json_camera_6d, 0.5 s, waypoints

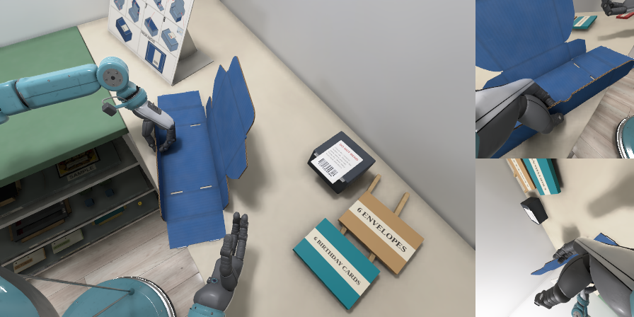R -4 130 473, 13 -97 -19, 25 -15 96, 78, tips 15 1 124, 21 93 125, 4 93 125. L -223 -29 731, -19 81 56, -96 -3 -29, 0, tips 17 -41 121, 18 -53 123, 4 -54 123. Base. Camera 644, 2 -51 -86
{"right": {"position": [-0.004, 0.130, 0.473], "rotation": [0.960, 0.174, -0.220, 0.247, -0.150, 0.957], "gripper": 0.078, "thumb": [0.015, 0.001, 0.124], "index": [0.021, 0.093, 0.125], "middle": [0.004, 0.093, 0.125]}, "left": {"position": [-0.223, -0.029, 0.731], "rotation": [0.217, 0.588, -0.779, -0.958, -0.027, -0.287], "gripper": 0.000, "thumb": [0.017, -0.041, 0.121], "index": [0.018, -0.053, 0.123], "middle": [0.004, -0.054, 0.123]}, "base": [0.000, 0.000, 0.000]}

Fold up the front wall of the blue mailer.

{"right": {"position": [0.015, 0.124, 0.469], "rotation": [0.674, 0.401, 0.621, -0.474, -0.409, 0.779], "gripper": 0.078, "thumb": [0.015, 0.000, 0.124], "index": [0.021, 0.093, 0.125], "middle": [0.004, 0.094, 0.125]}, "left": {"position": [-0.221, -0.015, 0.722], "rotation": [0.339, 0.561, -0.756, -0.929, 0.072, -0.364], "gripper": 0.000, "thumb": [0.017, -0.063, 0.111], "index": [0.019, -0.037, 0.115], "middle": [0.004, -0.047, 0.120]}, "base": [0.000, 0.000, 0.000]}
